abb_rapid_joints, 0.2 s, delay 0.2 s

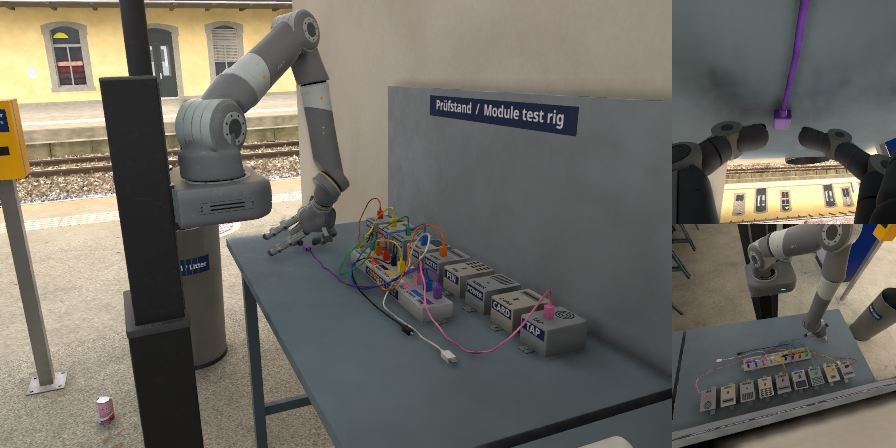R joints -39 53 -10 124 -58 -50 -60, 378 354 23, -8 59 -81, -100 -3 8, 28, tips 0 -27 158, 30 124 158, 0 24 160, -30 125 157. Torso joints 909. Base. Camera -128 -1163 554, 36 89 -28, 93 -38 -3
MoveAbsJ [-39.1,53.5,-10.0,124.4,-58.2,-49.9,-60.4], vmax, fine, tool0;
g_MoveTo 28.2;
Set_thumb [0.0,-27.1,158.0];
Set_index [30.3,123.6,158.1];
Set_middle [0.0,24.4,160.2];
Set_ring [-30.3,124.8,156.9];
Set_torso [908.6];
Set_base [0.0,0.0,0.0];

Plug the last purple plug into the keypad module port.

MoveAbsJ [-38.8,56.7,-9.4,122.6,-56.0,-50.2,-62.4], vmax, fine, tool0;
Set_thumb [0.0,-27.3,158.3];
Set_index [30.3,124.8,157.0];
Set_middle [0.0,24.6,160.6];
Set_ring [-30.3,125.1,157.1];
Set_base [-0.2,0.0,0.0];
